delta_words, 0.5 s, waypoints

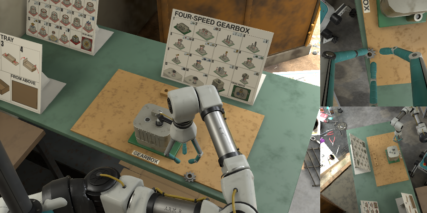R 9 1057 652, 0 100 0, 89 0 45, 32, tips 0 -22 200, 19 11 200, -19 11 199. Base. Camera 1157, -5 77 64, 100 7 0

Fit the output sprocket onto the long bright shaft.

R right 17 down 44 near 27 ccw 7 open 1i500500500m500500500 B500500500
